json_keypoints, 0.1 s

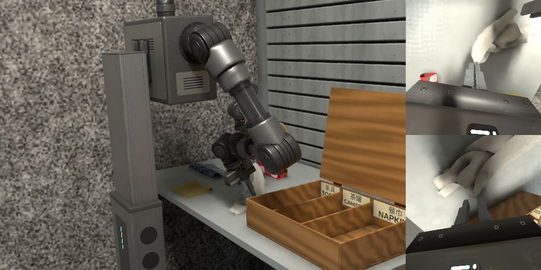R 262 -146 69, 39 -9 -92, 92 -2 40, 19. L 370 -13 147, 19 -13 -97, -97 13 -20, 2. Base. Camera -635 -1493 639, 46 86 -21, 87 -48 -6
{"right": {"points": [214.9, -134.9, 179.1, 244.0, -145.2, 61.6, 280.0, -145.9, 77.1]}, "left": {"points": [347.9, 2.6, 264.0, 359.8, -11.9, 145.0, 380.9, -14.7, 149.4]}, "base": [0.0, 0.0, 0.000]}

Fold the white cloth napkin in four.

{"right": {"points": [221.4, -129.3, 161.3, 252.8, -143.9, 44.7, 288.0, -148.2, 61.3]}, "left": {"points": [347.7, 2.4, 264.1, 360.6, -12.2, 145.2, 380.0, -14.8, 149.3]}}
